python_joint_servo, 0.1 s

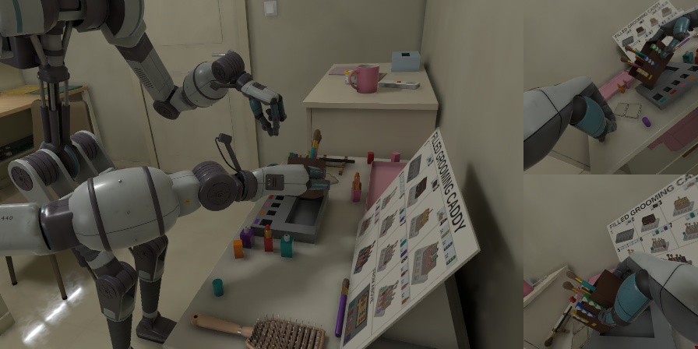R joints 40 42 -47 104 46 -16 69, 688 -27 137, 12 90 -42, 99 -9 8, 64, tips 22 16 153, 29 100 155, 6 100 154. L joints 8 36 -4 136 22 -68 20, 533 249 153, 22 -4 -97, -96 17 -23, 0, tips 21 -49 153, 25 -66 155, 9 -54 86. Torso joints 517. Base. Camera 864 -794 528, -31 84 -44, 95 31 -7
right.servo_j([0.706, 0.729, -0.816, 1.816, 0.804, -0.282, 1.212])
right.gripper.move(0.064)
right.move_thumb(0.022, 0.016, 0.153)
right.move_index(0.029, 0.100, 0.155)
right.move_middle(0.006, 0.100, 0.154)
left.servo_j([0.137, 0.620, -0.067, 2.379, 0.380, -1.193, 0.341])
left.gripper.move(0.000)
left.move_thumb(0.021, -0.049, 0.153)
left.move_index(0.025, -0.066, 0.155)
left.move_middle(0.009, -0.054, 0.086)
torso.move(0.517)
base.move(0.000, 0.000, 0.000)

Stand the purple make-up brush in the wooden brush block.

right.servo_j([0.705, 0.730, -0.825, 1.806, 0.811, -0.263, 1.205])
right.gripper.move(0.049)
right.move_thumb(0.027, 0.054, 0.145)
right.move_index(0.029, 0.076, 0.150)
right.move_middle(0.006, 0.089, 0.151)
left.servo_j([0.135, 0.620, -0.066, 2.379, 0.380, -1.192, 0.341])
left.move_thumb(0.022, -0.051, 0.152)
left.move_index(0.026, -0.062, 0.154)
